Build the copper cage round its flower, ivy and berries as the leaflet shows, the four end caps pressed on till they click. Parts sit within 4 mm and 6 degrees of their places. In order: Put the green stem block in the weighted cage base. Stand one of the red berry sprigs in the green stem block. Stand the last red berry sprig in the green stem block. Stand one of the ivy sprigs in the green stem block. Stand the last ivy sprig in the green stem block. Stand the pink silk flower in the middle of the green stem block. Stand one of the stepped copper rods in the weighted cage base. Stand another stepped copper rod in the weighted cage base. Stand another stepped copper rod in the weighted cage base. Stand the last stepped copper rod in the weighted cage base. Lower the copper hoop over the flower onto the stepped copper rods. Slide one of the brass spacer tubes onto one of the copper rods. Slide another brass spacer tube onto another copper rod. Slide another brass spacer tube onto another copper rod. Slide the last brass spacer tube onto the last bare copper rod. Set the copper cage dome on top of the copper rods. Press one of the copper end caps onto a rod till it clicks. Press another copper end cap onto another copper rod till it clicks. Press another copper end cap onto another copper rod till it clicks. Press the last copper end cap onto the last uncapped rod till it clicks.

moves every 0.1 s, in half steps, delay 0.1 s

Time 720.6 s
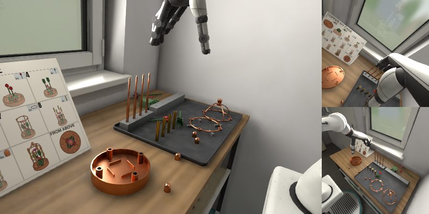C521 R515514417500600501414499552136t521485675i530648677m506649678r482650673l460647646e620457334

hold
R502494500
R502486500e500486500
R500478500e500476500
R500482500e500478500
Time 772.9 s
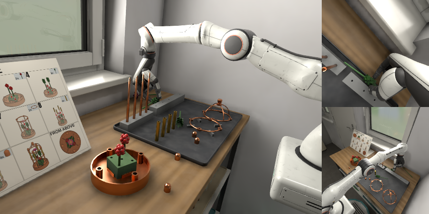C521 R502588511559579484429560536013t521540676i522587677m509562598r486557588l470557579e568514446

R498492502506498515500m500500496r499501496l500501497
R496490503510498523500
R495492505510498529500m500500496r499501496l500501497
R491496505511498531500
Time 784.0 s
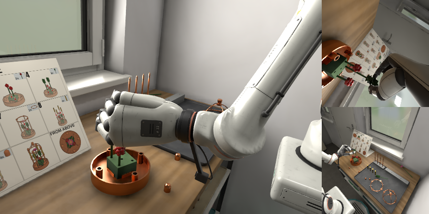C521 R476557378449513585414497449015t522541676i522589678m510564589r486560580l469559572e593463370

hold
R502510500
R502524500
R502528500
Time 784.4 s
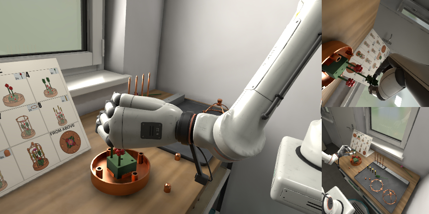C521 R476559378449513585414498449015t522541676i522589678m510564589r486560580l469559572e592463370

R502526500
R502522500
R502514502
R502506502
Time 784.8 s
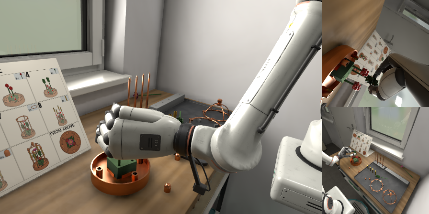C521 R476564378449513585414497449015t522541676i522589678m510564589r486560580l469559572e588466367

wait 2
Rt501507498i501493498
Rt501500500i501500500
Rt500499500i500501500
Rt500498500i500501500
Rt500498500i499502500
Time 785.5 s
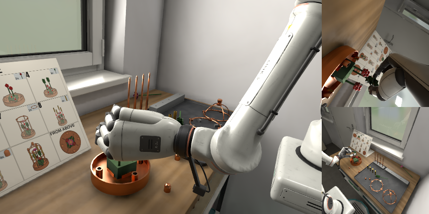C521 R476565378449513585414497449017t521539676i522591678m510564589r486560580l469559572e588467367

Rt501498500i500502500
Rt501494500i500508500m500497504r500499502l501498504
Rt500496500m500499505r500497509l500498504
Rm499499512l501497508
Rm499499510r500499504l500499505
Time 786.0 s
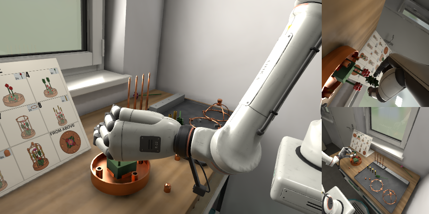C521 R476565378449513585414497449025t522534676i522598678m510562593r486559583l469558575e588467367

R509496491m499500508r500500503l500500504
R520492471m500500503r500500503l500500502
R530490457502500502500m500501503l501500502
R530492455r500500503l501500502
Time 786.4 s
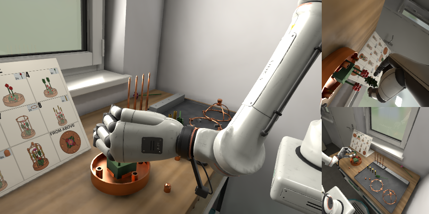C521 R478564375449513585414497449026t521533676i522600678m509562603r486557590l469557581e589466366

R524494468500500500500r500500503l501500502
R512496486m500500501
Rl500499501
Rl500499501
